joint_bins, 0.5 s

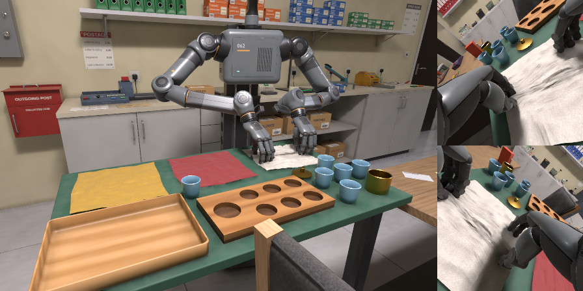R joints 27 51 -67 121 12 -61 65, 469 -59 16, -2 5 -100, 95 31 0, 61, tips 17 8 124, 27 89 125, 6 82 124, -16 86 121. L joints 8 43 -56 126 -6 -82 80, 436 115 17, 1 -4 -100, -98 -20 0, 6, tips 17 -36 124, 24 -58 125, 6 -58 125, -14 -58 121. Torso joints 670. Base. Camera 1340 -378 381, -93 16 -34, 17 99 1

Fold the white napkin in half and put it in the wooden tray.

130 126 128 126 130 128 127 213 128 127 128 127 128 128 128 132 129 128 129 128 128 128 128 128 128 128 128 17 128 128 128 128 128 128 128 128 128 128 128 128 128 128 128 128
